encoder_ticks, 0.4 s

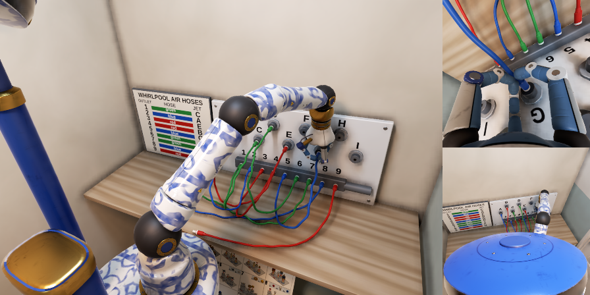R joints 27 42 5 63 1 65 -57, 625 -242 1076, 19 0 -98, 83 54 16, 5, tips 0 -11 131, 15 -4 131, -5 -2 131. Torso joints 581. Base. Camera -284 -413 1655, 73 46 -50, 50 -87 -7
2360,2525,2102,2762,2063,2793,1398,5,0,-11,131,15,-4,131,-5,-2,131,581,0,0,2048

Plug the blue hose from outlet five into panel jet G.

2361,2513,2103,2784,2064,2780,1398,9,0,5,120,-10,-8,113,12,-8,113,581,1,0,2049
